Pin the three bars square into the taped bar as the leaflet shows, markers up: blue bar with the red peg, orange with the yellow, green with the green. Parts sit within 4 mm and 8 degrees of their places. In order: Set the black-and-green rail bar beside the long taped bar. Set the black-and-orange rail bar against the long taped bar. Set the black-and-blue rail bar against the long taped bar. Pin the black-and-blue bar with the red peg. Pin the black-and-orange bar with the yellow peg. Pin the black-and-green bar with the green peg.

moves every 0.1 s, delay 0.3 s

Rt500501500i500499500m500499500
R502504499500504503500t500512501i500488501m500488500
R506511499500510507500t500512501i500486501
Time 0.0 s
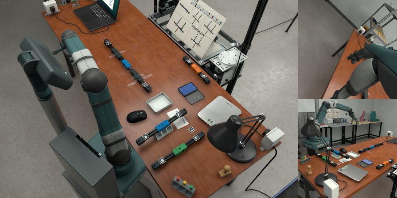C553 R388753507500600500454500589096t515488623i521606624m504606625e445689404

R509517498500515512500t500514500i500487500m500488500
R511522498500519516500t500512500i500488500m500488500
R513525497500521518500t500513500i500488500m500488500
R514526497499521519500t500507500i500494500m500488500
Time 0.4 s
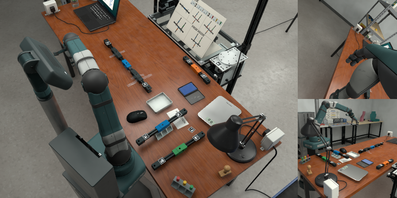C553 R390756506493600500463497593079t515499624i521593625m504595625e446689403

R514526497499521519500t500505500i500495500m500495500
R514527497500520520500t500504500i500496500m500495500
R514527497500520520500t500504500i500497500
R514527497499519521500t500504500i500497500
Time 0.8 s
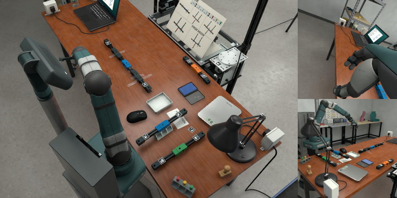C553 R394766505468594506495492600054t515512624i521581625m504581625e449687399

R513528496499518521500t501514499i500491499m500494499
R513528496500517521500t500501500i500501500m500499500
R512524497500515519500t500497500i500503500m500501500
R509518498500511514500
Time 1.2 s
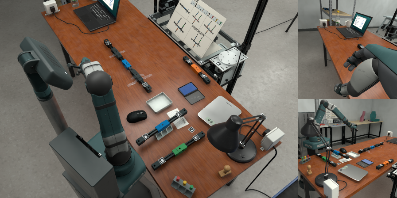C553 R398778504444581518525496597045t515517624i521576625m504577625e450686400

R505511499500506508500
hold
R501501500500501501500
hold
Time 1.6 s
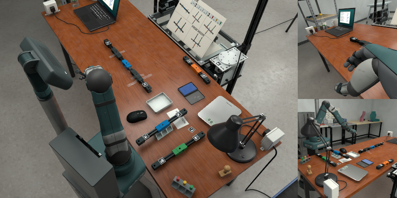C553 R402786503430565530543504590045t515517624i521577625m504577625e449688404

hold
R500497500
R500490500e500491499
R500481500e500482499
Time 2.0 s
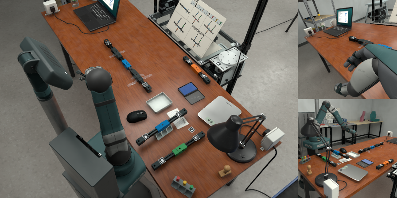C553 R402787503429563531544505590045t515517624i521577625m504577625e449689405

R500475500e501477499
R500475500e501477498
R500477500e501478499
R500482500e499480502
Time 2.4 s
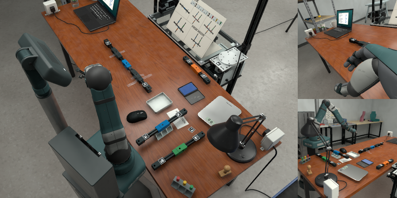C553 R402781503429564531544505590045t515517624i521577625m504577625e449685404

R500490500e498486504
hold
hold
hold
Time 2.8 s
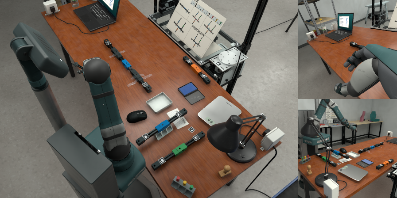C553 R402772503429564531544505590045t515517624i521577625m504577625e449676404

hold
hold
B500500497
B499500491
B498500483
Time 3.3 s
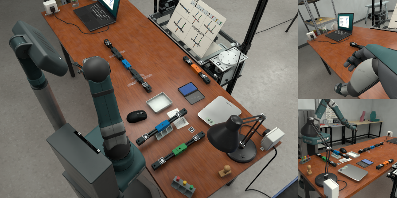C553 R402772503429564531544505590045t515517624i521577625m504577625e449674405

B497500474
R501500500 B497500466
B496500458
B495500451
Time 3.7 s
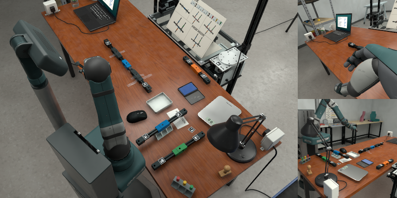C553 R405772504430564533546505588045t515517624i521577625m504577625e450674405

B495500444
R501499500 B494500438
B494500433
B493501428
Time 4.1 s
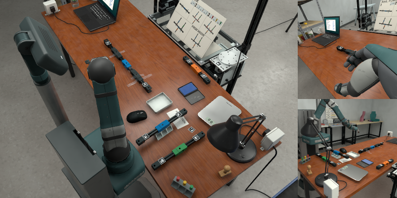C553 R422772508435564541557505582045t515517624i521577625m504577625e454674403

B493501424
B492501421
B492501419
R501500499 B492501416
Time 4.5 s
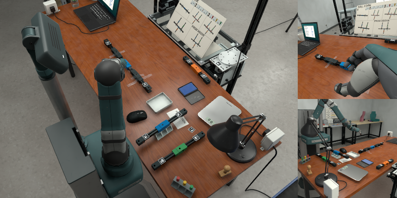C553 R450772509444564553572505570045t515517624i521577625m504577625e461674400

B492501415
B492501416
B492501416
R500500500 B492501418
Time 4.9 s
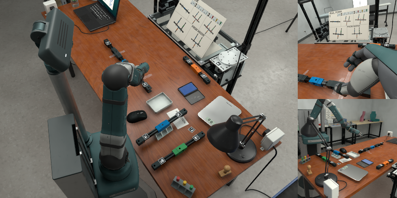C553 R480772504456564564585505553045t515517624i521577625m504577625e469674395

B492501420
B493501424
B493501429
B493501434
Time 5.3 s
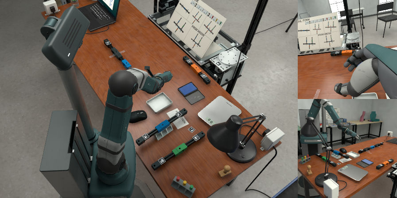C553 R517772488476564573596505527045t515517624i521577625m504577625e475674387

B494500438
B495500444
R500500500 B496500451
B496500458
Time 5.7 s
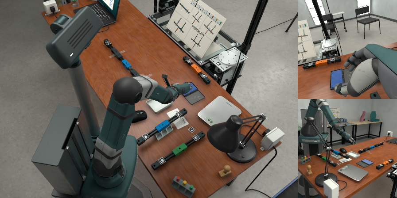C553 R541772469492564577600505506045t515517624i521577625m504577625e478674380

B497500466
B498500474
R500500500 B498500482
B499500490
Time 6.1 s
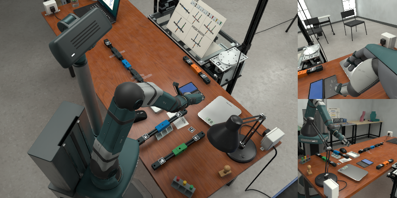C553 R555772454504564577599505491045t515517624i521577625m504577625e480674374

R499499501 B498500494
B491500491
B481501481
B471501471
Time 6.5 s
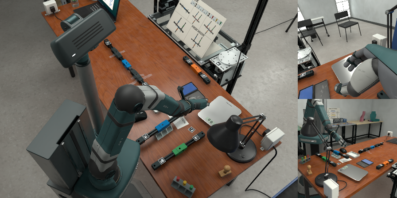C553 R559772447508564577599505485045t515517624i521577625m504577625e480674372

R500500499 B462501462
B454502453
B447503443
B441503437
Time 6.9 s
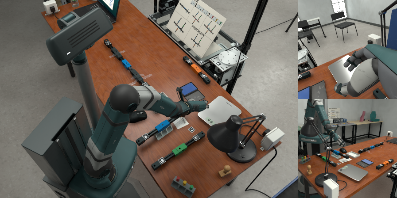C553 R558772443512564576598505480045t515517624i521577625m504577625e474674373

B436504434
R500500500 B433504429
R500500499 B431505427
B431505427
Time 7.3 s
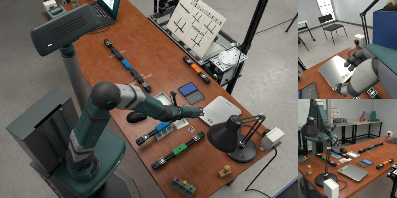C553 R551772433525564573593505464045t515517624i521577625m504577625e457674377

B431505428
B434504431
B438504435
B443504440
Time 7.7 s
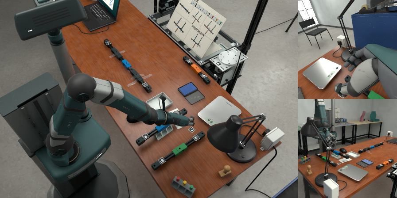C553 R540772420540564566583505445045t515517624i521577625m504577625e436674386

B450503447
B458502457
R501500500 B467502466
B476501475
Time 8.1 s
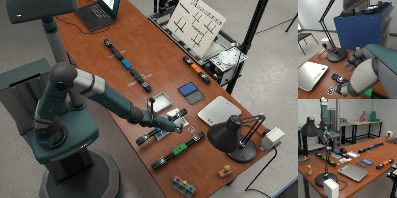C553 R528772412552564557571505429045t515517624i521577625m504577625e419674399

B486501486
R500500500
hold
R500500500
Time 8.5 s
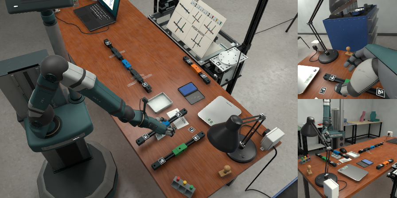C553 R520772409558564551563505422045t515517624i521577625m504577625e411674407

hold
hold
hold
hold
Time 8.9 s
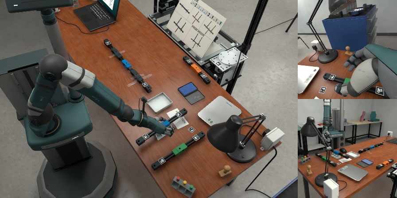C553 R520772409558564551562505422045t515517624i521577625m504577625e410674408

R500500500
hold
hold
R506515492500502500500 B500500500
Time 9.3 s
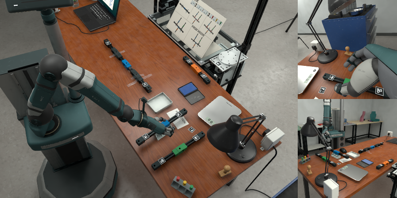C553 R520772408558564550562505422045t515517624i521577625m504577625e410674408

R513530483500503499500
R519543477501505499500
R519547474501505499500
R516541476500504499500
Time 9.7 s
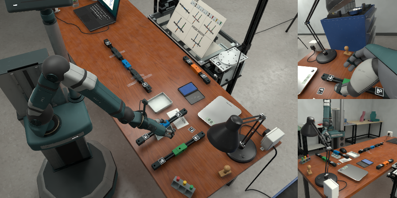C553 R521776406559563550561505421045t515517624i521577625m504577625e412675408

R512530481500503499500
R506516489
R501505495500501500500
hold
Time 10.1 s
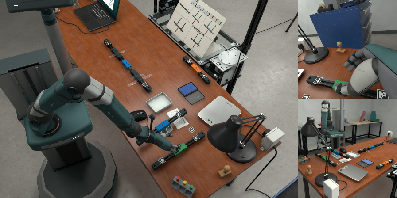C553 R528792398563562547556505417045t515517624i521577625m504577625e429687403

hold
hold
hold
R501514499499499502500
R502528498498498504500
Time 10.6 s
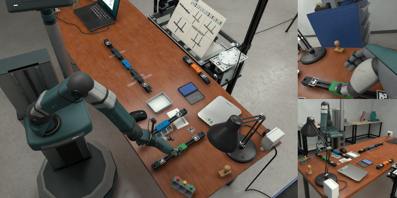C553 R530796395564562546555505417045t515517624i521577625m504577625e432690402

R502534498497498504500
R501533498498498503500t500503500i500496500m500497500
R501529499499499502500t500508499i500495499
R501524499t500503500i500497500
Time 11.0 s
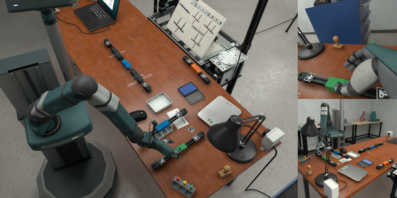C553 R531804394561565545556505417045t515517624i521577625m504577625e435694401

R500517499t500510498i500494499m500497499
R499510499t500498501i500501501m500499500
hold
hold
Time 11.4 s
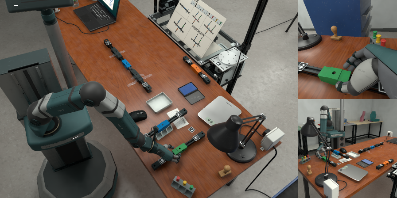C553 R531815394558568545557506418037t515522624i521573625m504574625e442702400

Rm500501500
R500500500
Rt500507500i500493500m500494500
R500499500499499501500t500504499i500497499m500499500
R499499499498499502500t501514497i500491498m500496499
Rt500504500i500494500m500495500
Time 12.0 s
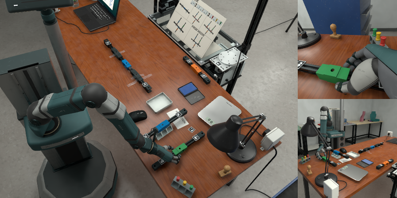C553 R531817394558568545557505418039t515520625i521574626m504574625e443704400

R500499500t500497500i500501500m500496500
Rt500506499i500496499m500499500
R500498501t502521493i499489496m500497498
R500488500t503532488i499482494m500493497
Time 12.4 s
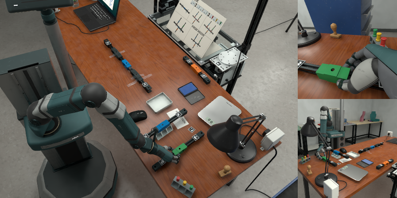C553 R531817394557569544558505418027t515527624i521568625m504570625e443703399

R500476500500500500500i499482494m500491497
R500469500i500480493m500489496
R500467500
R502466501
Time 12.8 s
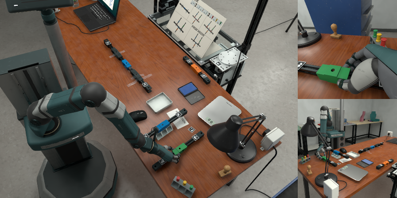C553 R531816394557569545558505418025t515529623i521568625m504569625e442702400

R504466502
R506469502500499500500
R507474502
R504485502
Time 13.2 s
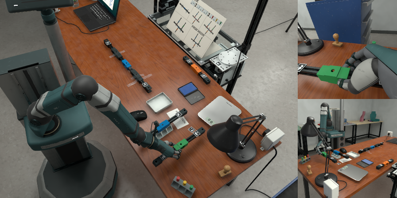C553 R531802394557569544558505418024t515529623i522568625m504569625e434693401

R501495501
hold
hold
B496500497
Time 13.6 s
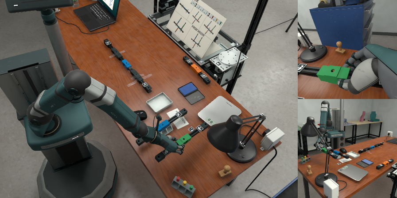C553 R533792394556570545558505419024t515529623i522567625m504569625e430688402

B485500488
Rt505529489i498480493 B470501475
R499498501 B456501465
R499498500 B447502460
